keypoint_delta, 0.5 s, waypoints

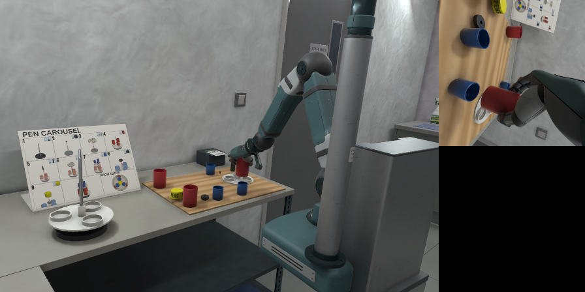R 128 419 1441, 27 64 72, -94 0 35, 50, tips 16 15 124, 21 80 125, 4 81 125. Camera 564, 2 24 97, 100 -7 0

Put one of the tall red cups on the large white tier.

R407486335426500536446500487t501510499i500494499m500496499
